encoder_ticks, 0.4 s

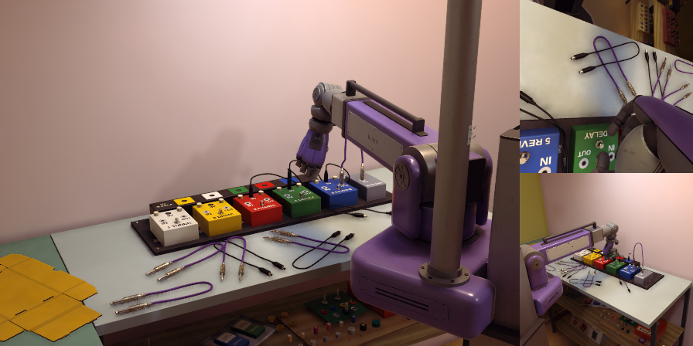R joints 31 93 63 14 -90 -148, 557 -273 135, 42 -39 -82, -28 80 -52, 10, tips 17 27 104, 17 68 105, 7 36 86, -8 32 78, -18 32 70. Torso joints 649. Base. Camera -507 1215 797, 61 -72 -34, -77 -64 -2
2398,3110,63,2203,1022,359,10,17,27,104,17,68,105,7,36,86,-8,32,78,-18,32,70,649,0,0,2048

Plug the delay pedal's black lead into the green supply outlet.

2439,3099,62,2084,870,294,10,17,27,104,18,68,105,6,36,87,-8,32,78,-18,33,70,649,0,0,2048
